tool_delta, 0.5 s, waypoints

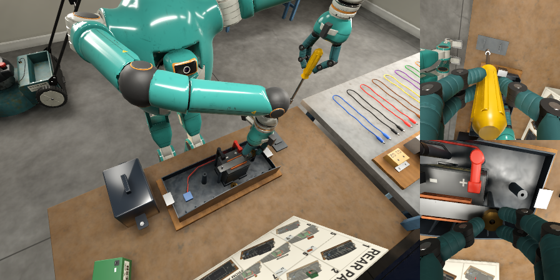R 176 585 348, 2 100 1, 77 -3 63, 13, tips 0 -15 144, 12 17 146, -12 14 145. L 328 378 531, 0 100 0, 61 0 -79, 13, tips 0 16 145, 12 -12 145, -12 -16 146. Base. Camera 742, 5 83 55, 100 -6 0

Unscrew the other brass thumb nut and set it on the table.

R500503500500503362487t500518492i500482492m500487495 L500499499500500500487t500479490i500513494m500521491 B500500500
